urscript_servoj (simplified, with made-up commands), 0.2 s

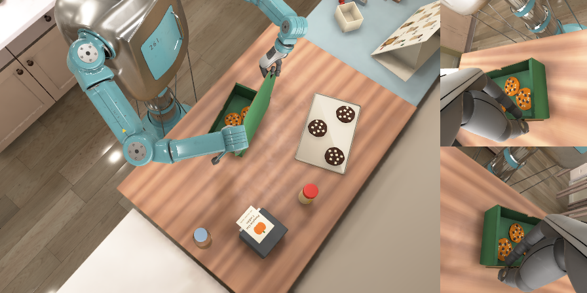R joints 60 30 -50 78 81 -98 -107, 495 -189 1082, 34 -1 -94, -73 63 -27, 1, tips 16 34 124, 16 58 126, 6 44 74. L joints 59 23 -49 78 77 -98 -101, 493 136 1081, 34 0 -94, 72 64 26, 0, tips 15 -36 125, 16 -58 126, 7 -44 74. Torso joints 475. Base. Camera 674 -604 2250, -18 31 -93, 89 46 -2
right: servoj([1.0425, 0.5273, -0.8733, 1.3561, 1.4215, -1.7178, -1.8644])
right: rq_move(251)
right: set_thumb([0.016, 0.034, 0.124])
right: set_index([0.016, 0.058, 0.126])
right: set_middle([0.006, 0.044, 0.074])
left: servoj([1.0243, 0.4078, -0.8478, 1.3570, 1.3506, -1.7163, -1.7666])
left: rq_move(255)
left: set_thumb([0.015, -0.036, 0.125])
left: set_index([0.016, -0.058, 0.126])
left: set_middle([0.007, -0.044, 0.074])
set_torso([0.475])
set_base([0.000, 0.000, 0.0000])

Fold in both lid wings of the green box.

right: servoj([0.9959, 0.5599, -0.8338, 1.4184, 1.4368, -1.6710, -1.7696])
right: rq_move(255)
right: set_thumb([0.015, 0.038, 0.124])
right: set_index([0.016, 0.053, 0.126])
left: servoj([0.9819, 0.4349, -0.8149, 1.4212, 1.3515, -1.6759, -1.6667])
left: set_index([0.016, -0.053, 0.126])
left: set_middle([0.006, -0.044, 0.074])
set_base([0.000, 0.000, -0.0003])
